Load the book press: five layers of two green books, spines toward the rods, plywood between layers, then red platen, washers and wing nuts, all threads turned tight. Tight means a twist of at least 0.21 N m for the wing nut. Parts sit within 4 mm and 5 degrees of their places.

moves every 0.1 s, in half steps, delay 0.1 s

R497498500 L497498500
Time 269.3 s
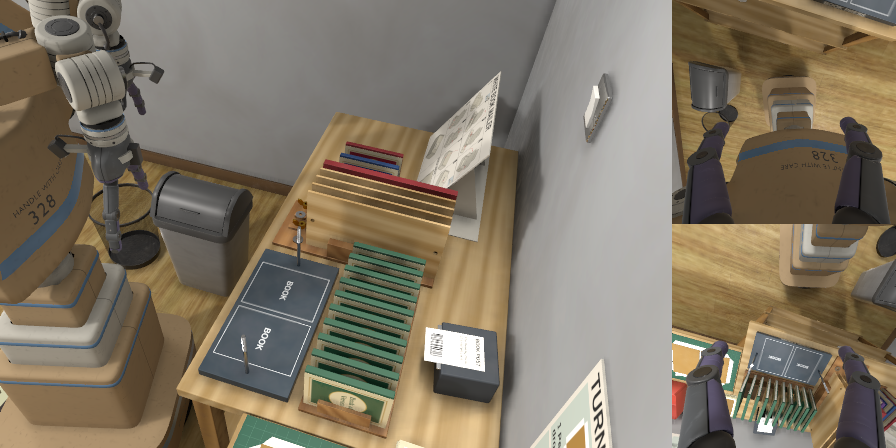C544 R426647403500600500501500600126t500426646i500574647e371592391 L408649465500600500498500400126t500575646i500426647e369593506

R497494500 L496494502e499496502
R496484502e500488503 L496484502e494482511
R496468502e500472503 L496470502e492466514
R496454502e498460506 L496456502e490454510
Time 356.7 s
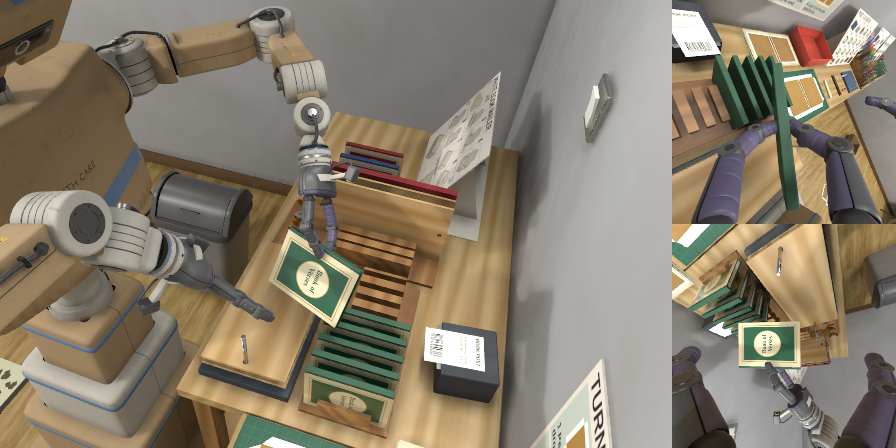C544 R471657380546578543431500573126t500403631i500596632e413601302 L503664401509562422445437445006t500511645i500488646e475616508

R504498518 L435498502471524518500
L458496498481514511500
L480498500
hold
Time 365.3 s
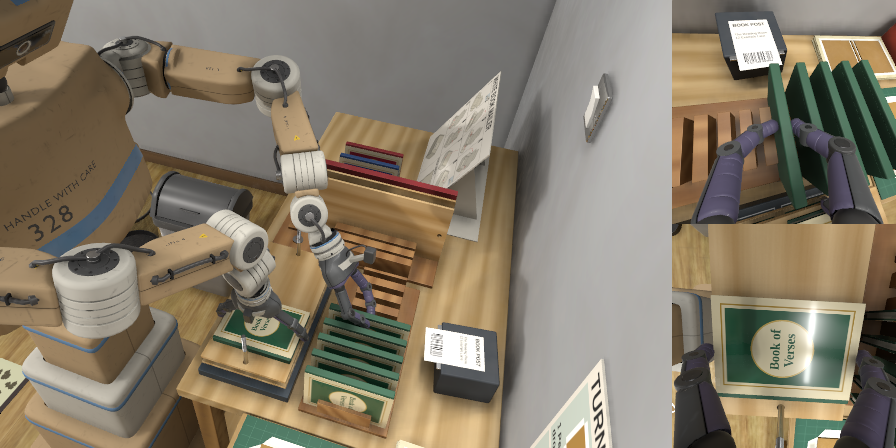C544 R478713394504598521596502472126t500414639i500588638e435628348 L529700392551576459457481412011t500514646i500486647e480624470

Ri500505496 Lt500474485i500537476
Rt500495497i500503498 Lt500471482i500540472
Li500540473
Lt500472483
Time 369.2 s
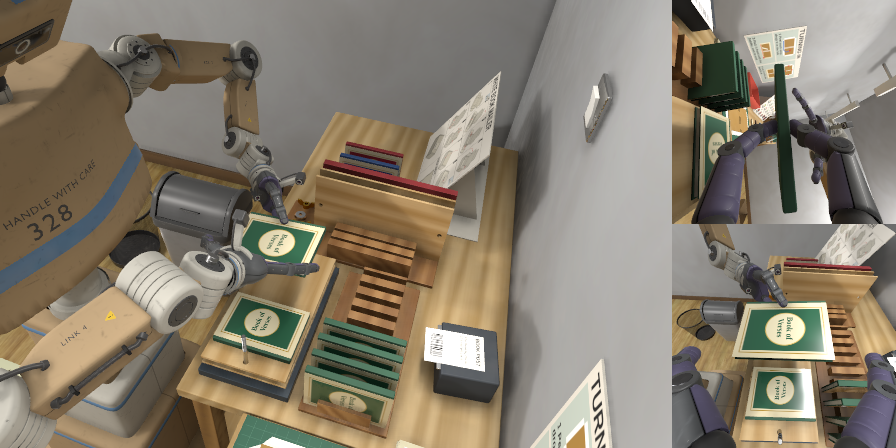C544 R479664398524557578596500471126t500403631i500597632e421630307 L487674427535490407486401505006t500511644i500488646e451647535

hold
hold
hold
L497498498
hold
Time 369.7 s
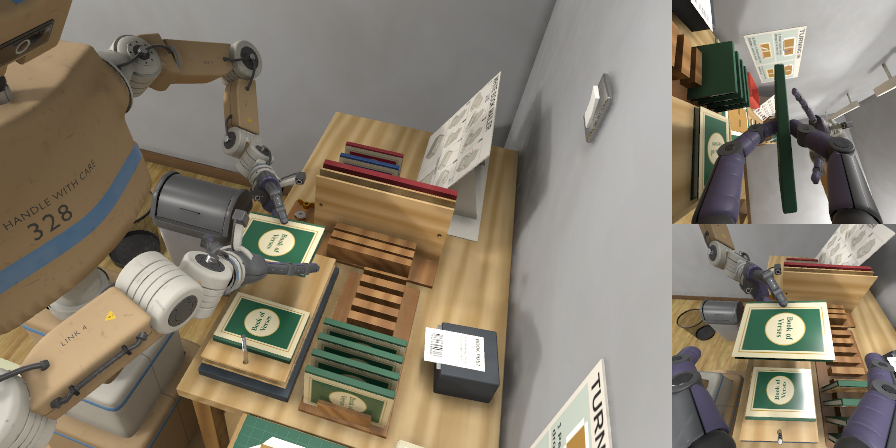C544 R479664398524557578596500471126t500403631i500597632e421630307 L487674427535490407486401506006t500511644i500488646e451647535

hold
L498496499
hold
R496498502t500501501
R500504513497502498500t500504503i500496503
R503514528492502494500t500501501i500501500
R507526549487504490500i500499500
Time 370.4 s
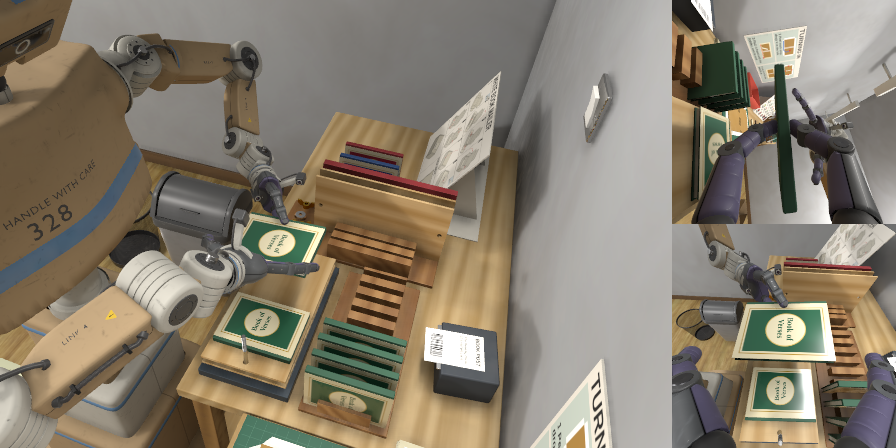C544 R480664399525558578596499470126t500404632i500596633e422630308 L487674427535490407486401505006t500511644i500488646e451647535

R512536563486506489500 Lt500475486i500541471
R511536560489506491500
R510532546492504494500t500507505i500495502
R508522529t500513509i500488508
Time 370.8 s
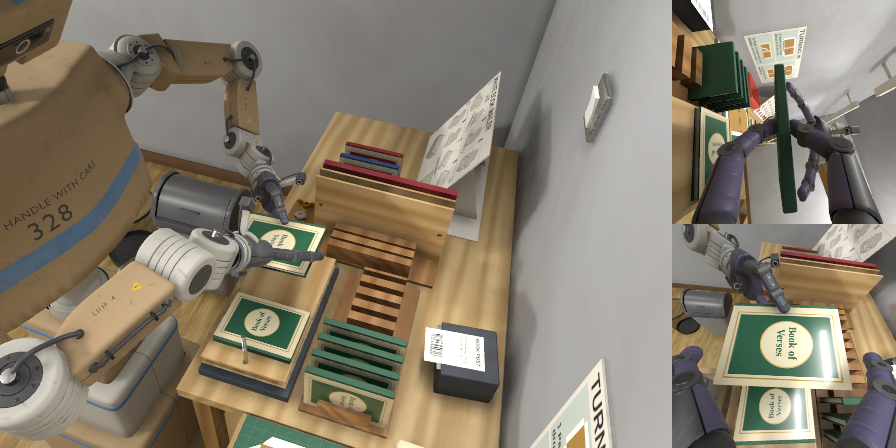C544 R482671410530563572594491468126t500405632i500595633e427632317 L487674427535490407486401506006t500511644i500488646e451647535

R505512517t500509507i500491507
R499504507t500502501i500494503
Rt500505503i500487506
Rt500512505i500478508 L497496498
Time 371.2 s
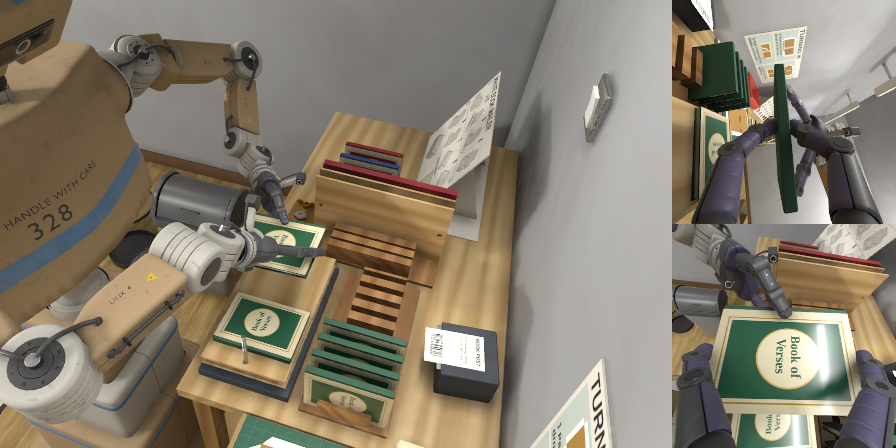C544 R484675415532563571594489467126t500414639i500588638e429634322 L487674427535490407486401505006t500511644i500488646e451647535

Rt500513506i500478509
Rt500514506i500478509
Ri500478509
hold
Rt500512505i500477509
L497496498t500481490i500533480
Lt500493497i500513495
Lt500501500i500499500
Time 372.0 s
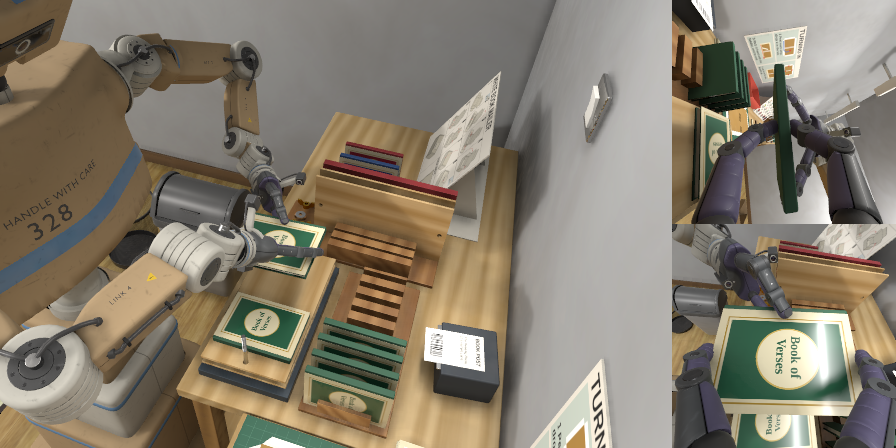C544 R484675415532563570594489467126t500416639i500586638e429634322 L487674427535490407486401505007t500511645i500488646e451647535

Lt500503500i500497500
Lt500505500i500495500
Lt500508500i500493500
Lt500507501i500493500
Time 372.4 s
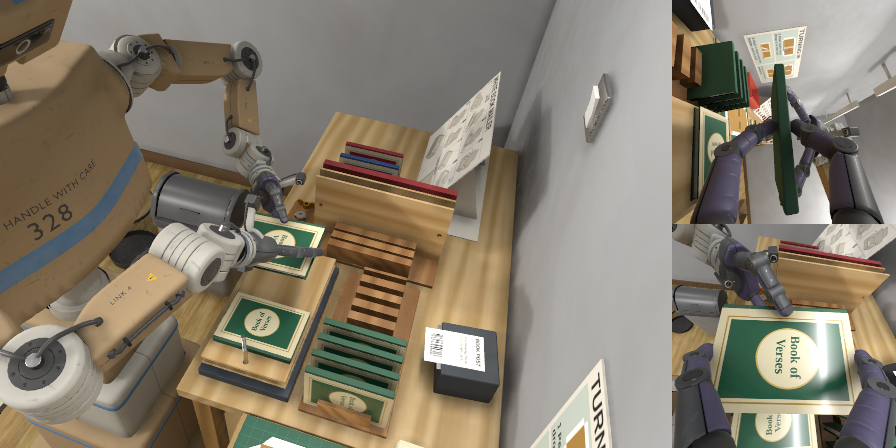C544 R484675415532563571594489467126t500416639i500586639e429634322 L487674427535490407486401506015t500515645i500484646e451647535

hold
Li500498500
L498498503i500501500
L500498510i500501500
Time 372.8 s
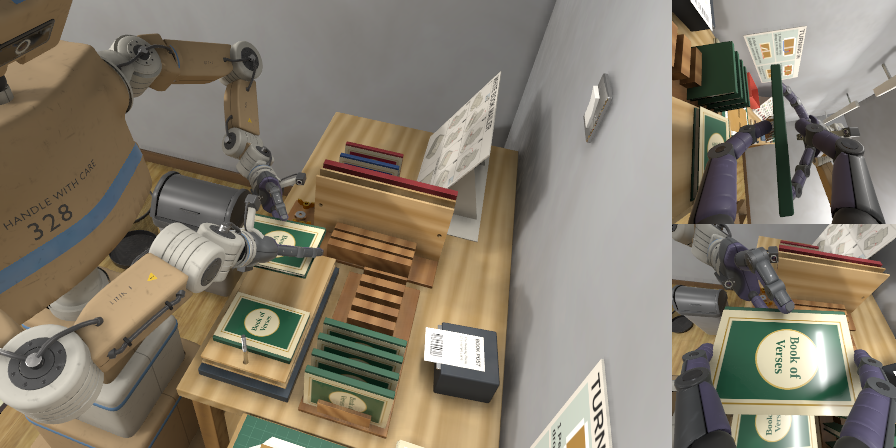C544 R484675415532563571594489467126t500415639i500586639e429634322 L487674427535490407486401506027t500521646i500478646e451647535

L504498524
L509492537
R497496500 L513474541500500503500
R499500504499500502500 L517454539499498507500t500496500i500504500
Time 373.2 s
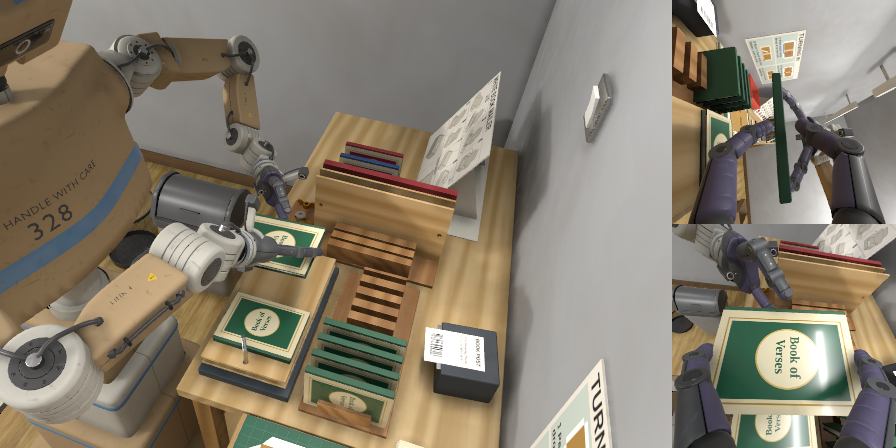C544 R484675415532563571594489467126t500415639i500586639e429634322 L489673433535490407486401506026t500521646i500479646e449645538

R505512517495498506500 L526442535503492522500
R510526533493498512500e520502562 L531442532503484541500t500496500i500504500
R513546546489496517500 L536450536506476563500t500498499i500504499
R511564544489496517500 L537464537507470582500t500490496i500516494
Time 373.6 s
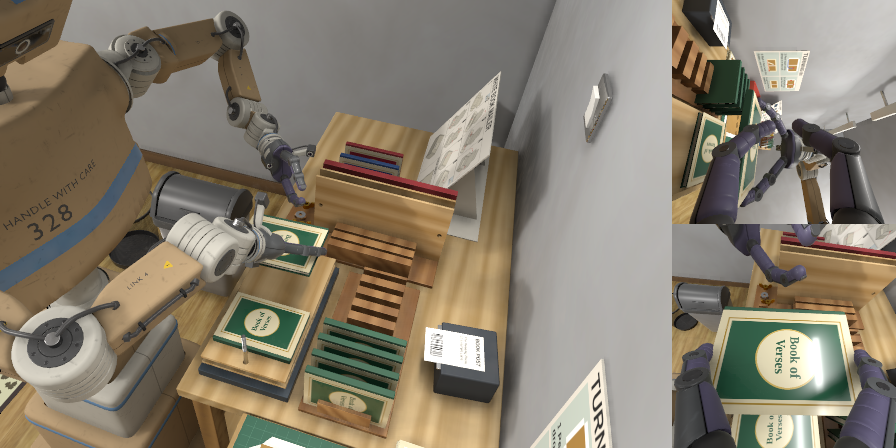C544 R486680420527568569595494469126t500415639i500586639e431634328 L495663440543499410507400504018t500517646i500483646e443635544

R508574529491498511500 L540472537509466591500t500497499i500505498
R502580514 L542474538510464594500t500491497i500513495
R500584503499502502500 L546478541508458593500t500505503i500493504
R498582499 L547484544505450588500
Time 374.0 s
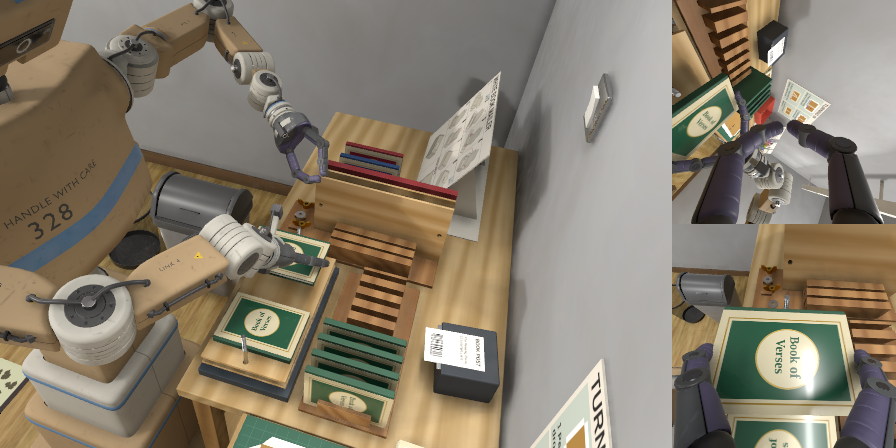C544 R488696426520573566596499471126t500415639i500586639e433637342 L504658449552535422563423508000t500510643i500493642e436625549

R497568498 L545494543499438576500i500491504
R496548499 L542506541496426560500
R497524498e495512509 L542516538494414549500e579488448
R497508498t500513506i500479508e502496507 L541520535493408541500
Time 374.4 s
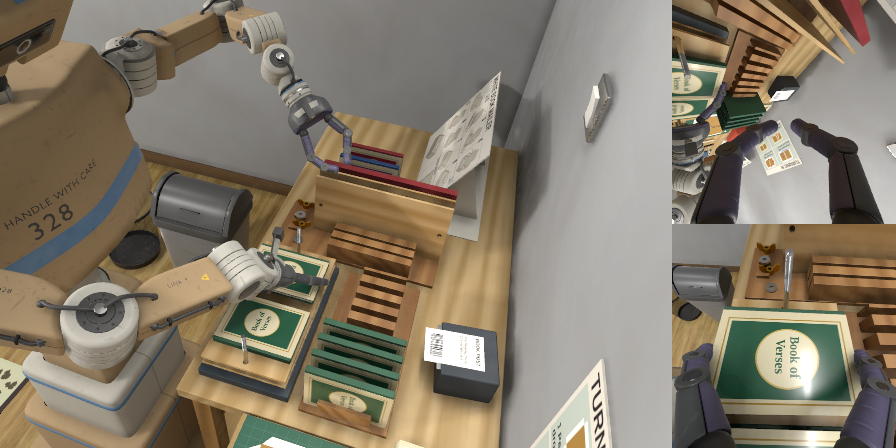C544 R488709426520573565596500471126t500415639i500586639e432645346 L515659459559560447580462545014t500516646i500485647e445624544

Re502494507 L542520531494406536500e596464413
L542524528494408536500e590444402
L541530525498418532500e571438406
L537536521499434524500e550450420
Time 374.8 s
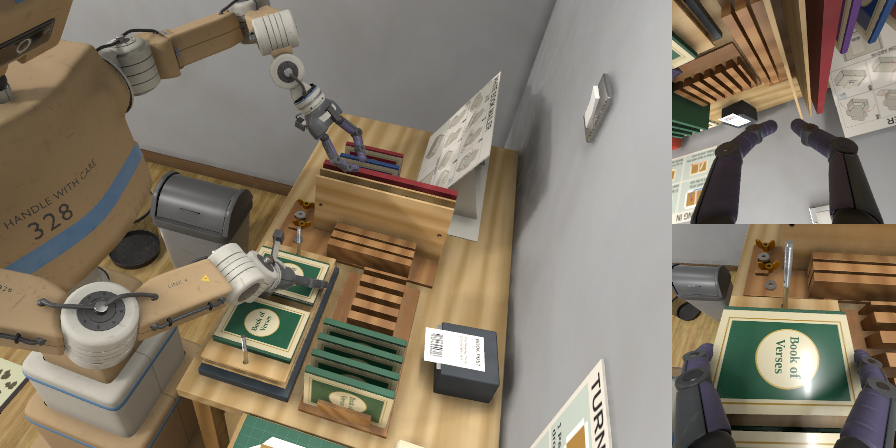C544 R488710426521573565596500471126t500415639i500586639e431645346 L524664466564575483543483588015t500516646i500485647e462617529

L530544511500460516500e534476440
L523546500501480508500e521492463
L517540495e514500476
L509526495e508502486
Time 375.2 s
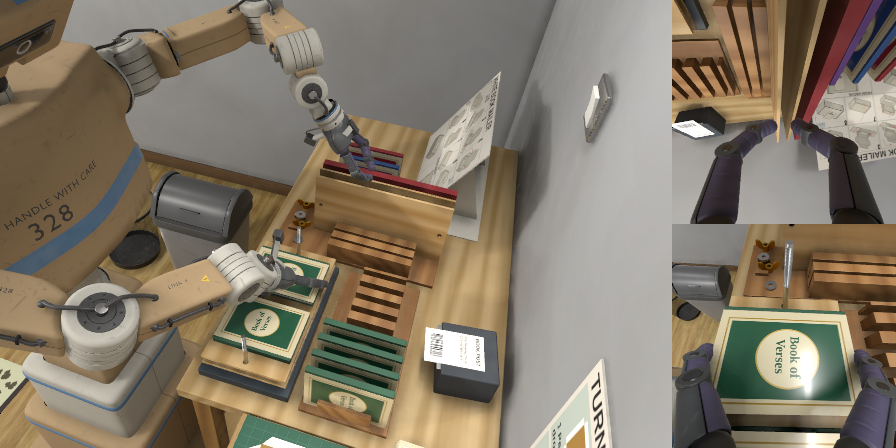C544 R488710426521573565596499470126t500415639i500586639e431645346 L531673469559581499521487597015t500516646i500485647e469610518

hold
L497502498
hold
hold
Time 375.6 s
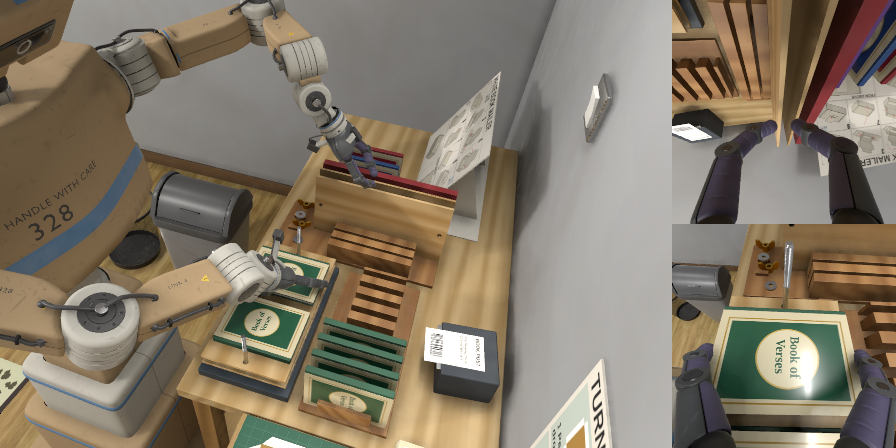C544 R488710426521573565596499470126t500415639i500586639e431645346 L532676469559581499521486597015t500516646i500485647e470610517

hold
R496498499 L500502497
R494502498 L504510495e505498491
R494506498501500498500 L511520493e508502486
R495508496504500498500 L516526492501500498500e511506483
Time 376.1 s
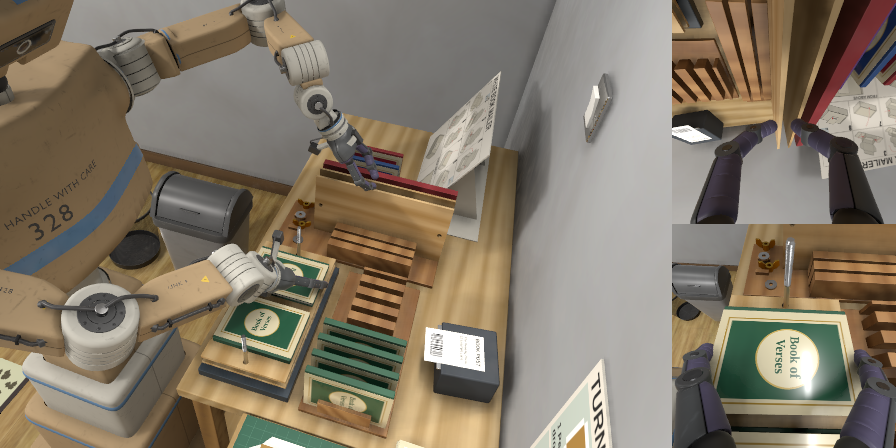C544 R488711426521573565596499470126t500415639i500586639e431646346 L533678468559581499521486597015t500516646i500485647e470610516

R497506498 L518532494
R495504496t500510505i500485507 L516530492t500494500i500505500
R496500499t500503502i500495503 L512524494
Rt500499499i500501499 L507514495t500494500i500505500
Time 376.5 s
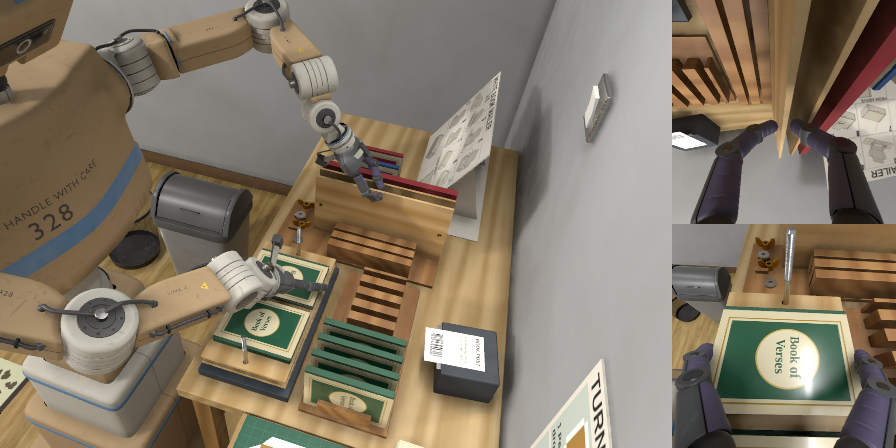C544 R488712426521571567596499471126t500415639i500586639e431647345 L537684467559581499521486597011t500514646i500486647e472612513

Rt500497497i500503497 L502504497t500494500i500505500
Rt500495496i500505497 Lt500494500i500505500
Rt500492494i500507496 Lt500494497i500509496
Ri500505497 Lt500484491i500525486
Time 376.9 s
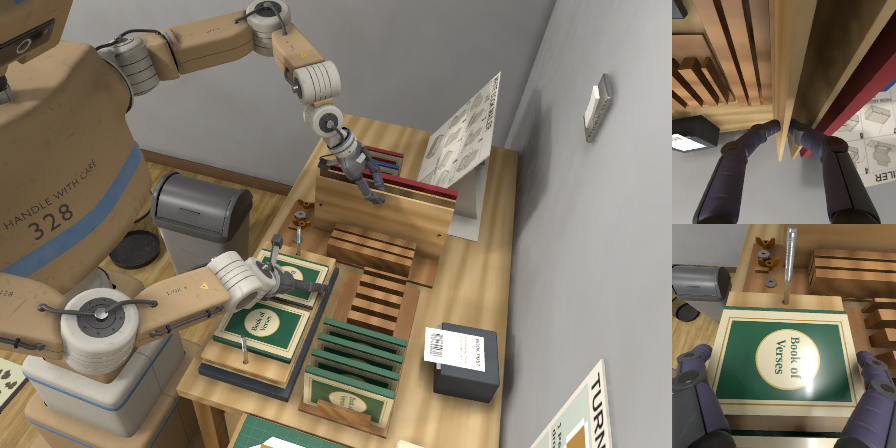C544 R488713426521571567596499471126t500411636i500590636e431648345 L538686466559581499521486597003t500509647i500489648e473614512

Lt500474483i500538473
Lt500472481i500540470
Lt500472481i500540471
Lt500472482
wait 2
L496494499
L496492499
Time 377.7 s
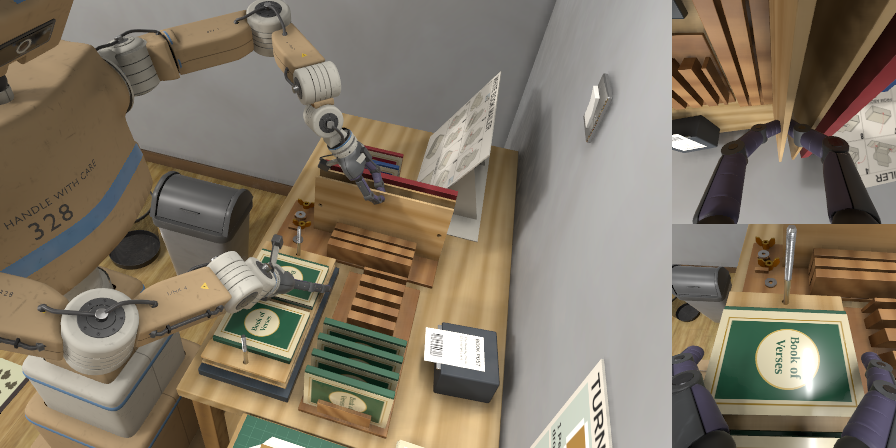C544 R488713426521572567596499470126t500406632i500594634e431648345 L538686466559581499521486597000t500507645i500491646e473614513

hold
hold
hold
R495486496 L497482500497502500500
R497474495 L496466499493506502500
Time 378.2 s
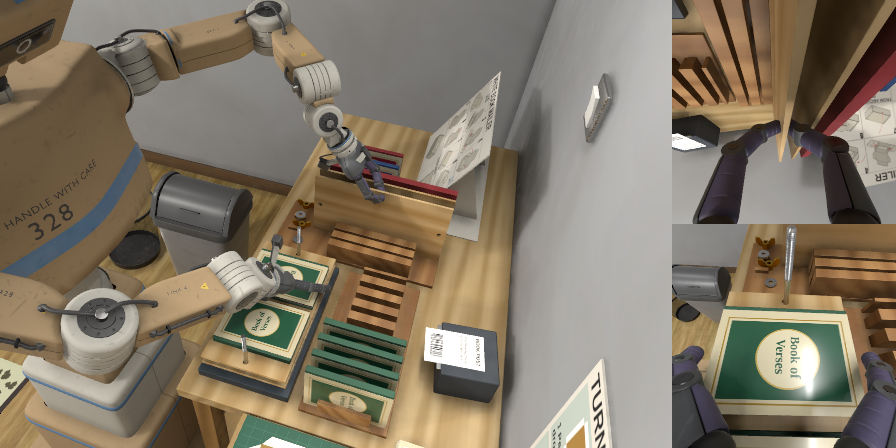C544 R488713426521572567596499471126t500406632i500594634e431648345 L538686466559581499521486597000t500507645i500491646e473613513

R495456491 L495440496486510504500
R490442487t500498499i500503499 L495422493483512505500
R487426472 L494404485485510503500
R484420459t500498499i500502499 L490398474490506503500
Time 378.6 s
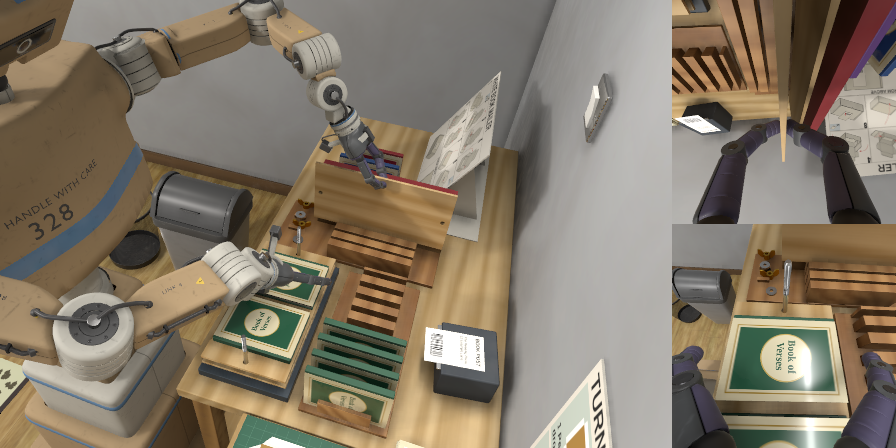C544 R487703424522571567595499470126t500405632i500595633e431644341 L538674466556582487528496596000t500507645i500491646e469611518

R482412445e498456438 L487396464496504502500e500450477
R478414437e494454437 L483406456500506500500e499440466
R476422427e485460432 L478426450504516495500e495446471
R473432418502498501500e477470429 L470446441506528492500
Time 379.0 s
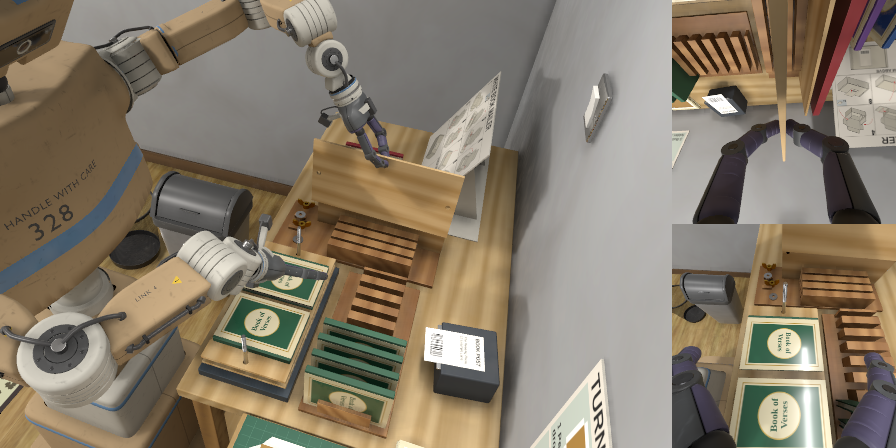C544 R484686412522571567595499470126t500403631i500596633e431637328 L536654458555581482533499595000t500507645i500491646e468601515

R468448408e468480424 L464472436510540490500
R467460403e461484423 L463484430513548487500
R465466396e457480423 L461492426513554487500
R466468397 L461494426513554487500
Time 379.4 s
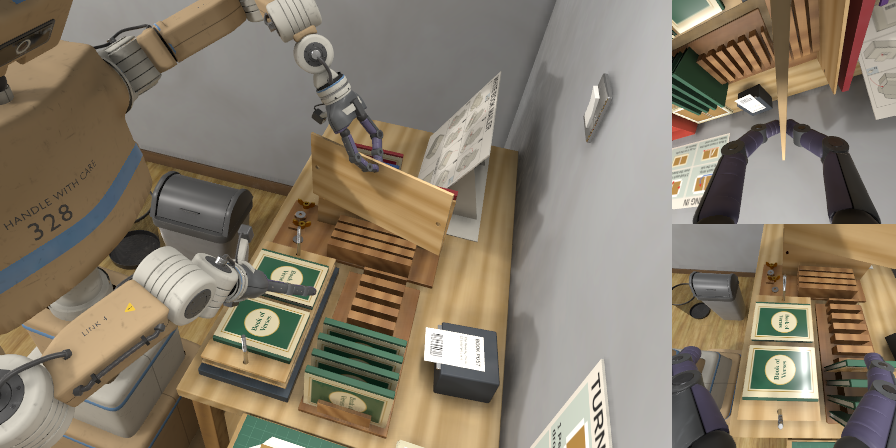C544 R478676393522571567595499470126t500403631i500596632e424632312 L529649445555579472558488581000t500507645i500491646e467595512

R466468394 L460494425513554487500
R465470396502498501500 L460492428511552486500
R465470399 L462492429511552486500
R467470403 L460492428512552484500
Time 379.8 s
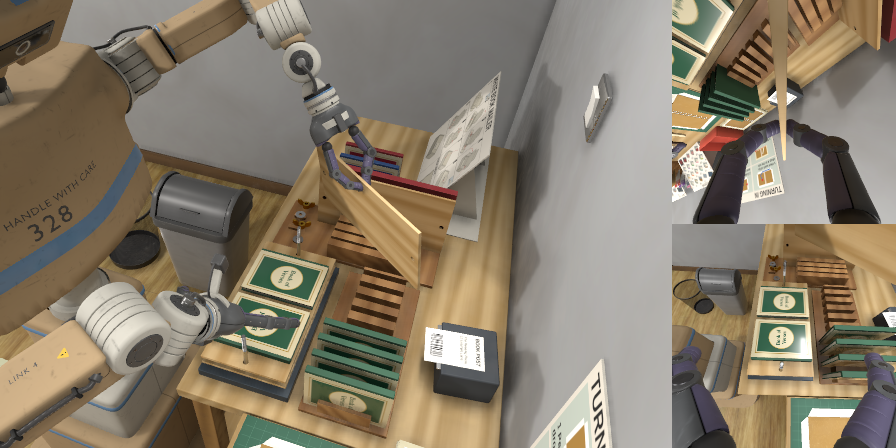C544 R472670372522571567596499471126t500403631i500596632e413629297 L522649429549577459582475552000t500507645i500491646e469595508

R474476423 L460498438510548480500
R479480443 L458510449510544475500
R488488470 L459522468506536467500
R494494488502500501500 L456532478502532458500
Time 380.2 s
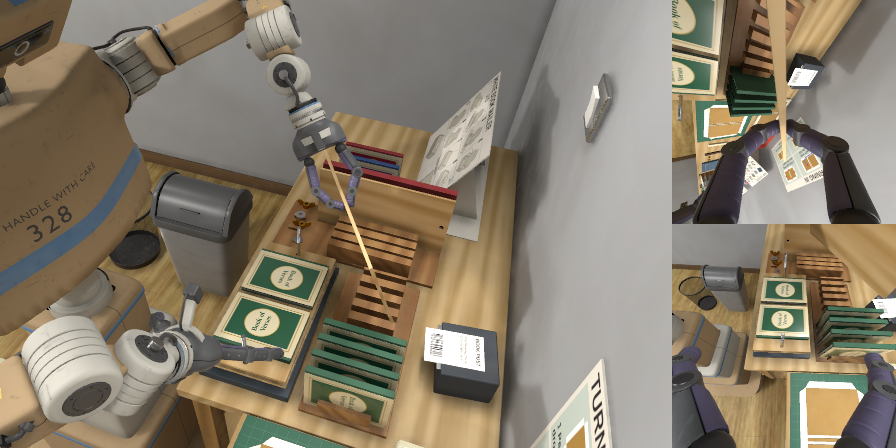C544 R467666357521570568596499471126t500403631i500596632e403626289 L514650416546574450589458520000t500507645i500491646e471595504

L456538488499528453500
R497498500 L455540490498528450500
L455538490498526450500
L455540490498526450500
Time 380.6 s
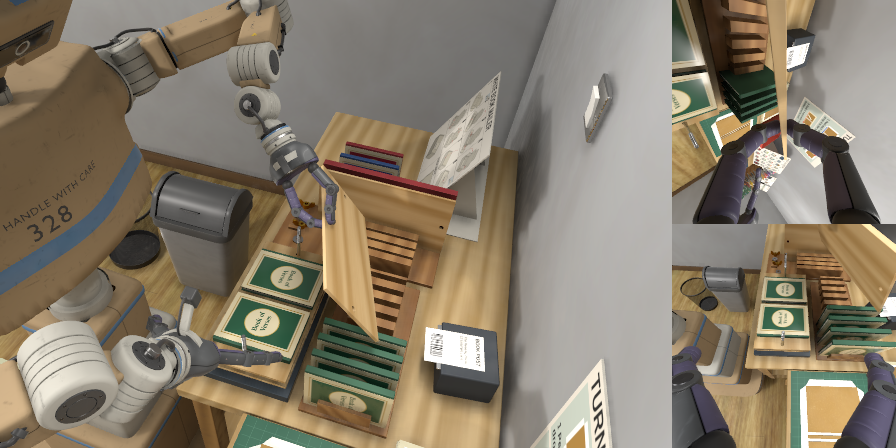C544 R467666356521570568596500471126t500403631i500596632e402626288 L506658413556557440573432503000t500507645i500491646e472603508

R499498507 L459536491497524455500
R502498514 L463530492497520462500
R503496522 L467526494497518465500
R507496533 L466524498496514466500
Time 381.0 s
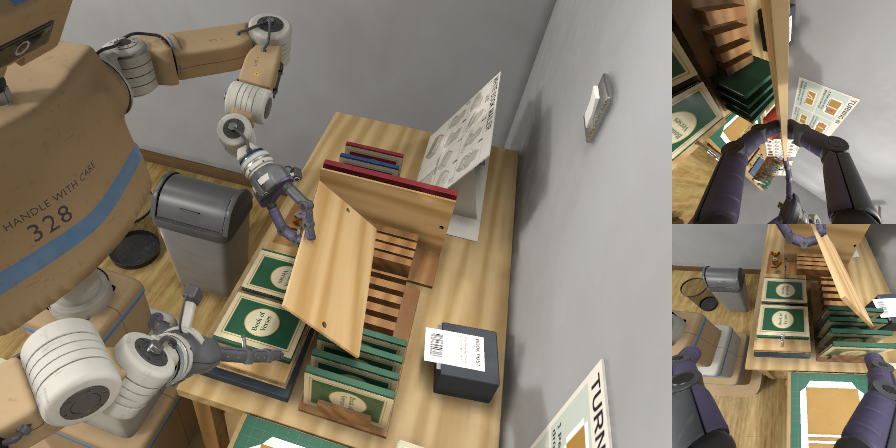C544 R467666358521570568596500471126t500403631i500596632e403626289 L498665410560539430550414494000t500507645i500491646e473622514

R511498544 L466524504495510468500
R512498550e533494526 L467524507493508467500e455628505
R515498558 L455532508491508463500e441634494
R518496568500500500500 L440542511488506457500e423634491
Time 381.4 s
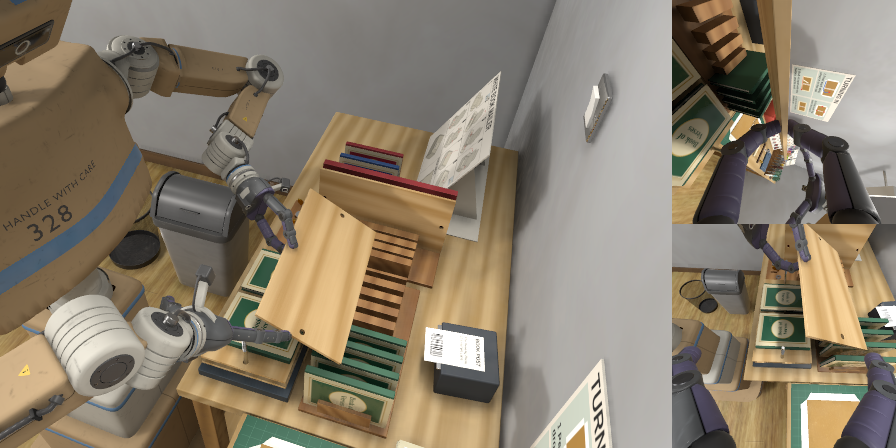C544 R470666367521570568596500471126t500403631i500596632e408626292 L490671410560526425530405492000t500507645i500491646e465648519

R518498568 L430550518484502452500e412620495
R514496557 L420554521484500449500e412596495
R508496535 L418552520484500452500e425570492
R502496514 L428542514487500459500
